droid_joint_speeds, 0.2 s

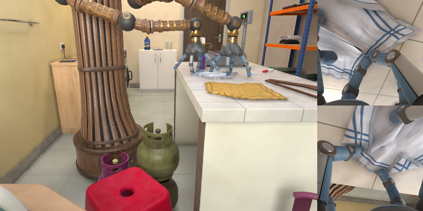R joints -46 64 -43 36 36 -89 127, 527 473 848, 4 3 -100, 55 -83 -1, 58, tips 0 -39 179, 146 0 158, 0 38 178, -146 0 157. L joints -3 90 115 77 -96 -65 -130, 683 613 849, 0 1 -100, -53 85 1, 0, tips 0 9 180, 116 0 177, 0 -10 179, -116 0 177. Torso joints 338. Camera 1688 -356 1072, -86 41 -31, 44 90 0

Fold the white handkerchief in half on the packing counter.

[-0.02, 0.01, 0.00, -0.05, 0.00, 0.03, -0.01, 0.70, 0.000, 0.007, 0.001, 0.000, 0.000, 0.000, 0.000, 0.000, 0.000, 0.000, 0.000, 0.000, 0.01, 0.00, 0.00, -0.01, 0.00, 0.00, 0.01, 1.00, 0.000, 0.000, 0.000, 0.000, 0.000, 0.000, 0.000, 0.000, 0.000, 0.000, 0.000, 0.000, -0.001]
